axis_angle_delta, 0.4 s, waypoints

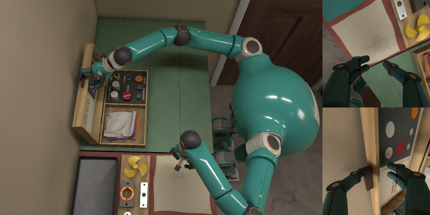R 823 -64 998, 73 10 -67, -68 1 -73, 50, tips 0 -34 146, 12 33 147, -12 33 147. L 403 260 934, 0 1 -100, 86 -51 0, 30, tips 0 24 145, 12 -23 146, -12 -23 147. Base. Camera 539 601 2126, -3 -44 -90, -100 0 4

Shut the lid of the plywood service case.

right position: 0.0 0.0 -0.5; rotation: 0.27 0.93 -0.25 0.3; gripper: 5.1; thumb: 0.0 0.0 0.0; index: 0.0 -0.1 0.0; middle: 0.0 0.0 0.0
left position: 0.0 0.0 0.0; gripper: 3.0; thumb: 0.0 -0.1 0.0; index: 0.0 0.0 0.0; middle: 0.0 0.0 0.0
